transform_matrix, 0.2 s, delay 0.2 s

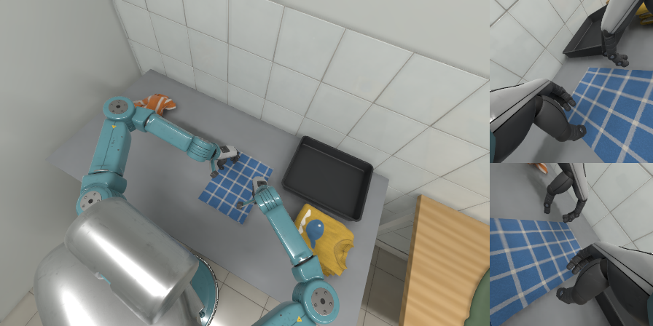R 540 47 852, -4 -5 -100, 65 75 -6, 42, tips 15 18 124, 22 75 125, 4 75 125. L 533 220 861, 0 0 -100, -100 4 0, 43, tips 15 -18 124, 21 -76 125, 4 -75 125. Base. Camera 259 -126 1692, 35 32 -88, 77 -64 7
right matrix: -0.755 0.655 -0.040 0.540 0.656 0.753 -0.051 0.047 -0.003 -0.065 -0.998 0.852; gripper: 0.042; thumb: 0.015 0.018 0.124; index: 0.022 0.075 0.125; middle: 0.004 0.075 0.125
left matrix: -0.039 -0.999 0.003 0.533 -0.999 0.039 -0.001 0.220 0.001 -0.004 -1.000 0.861; gripper: 0.043; thumb: 0.015 -0.018 0.124; index: 0.021 -0.076 0.125; middle: 0.004 -0.075 0.125
base: 0.000 0.000 0.000

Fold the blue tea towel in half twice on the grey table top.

right matrix: -0.596 0.803 -0.026 0.555 0.803 0.595 -0.028 0.058 -0.007 -0.037 -0.999 0.842
left matrix: 0.138 -0.990 -0.015 0.515 -0.990 -0.138 -0.004 0.229 0.002 0.015 -1.000 0.846; middle: 0.004 -0.076 0.125
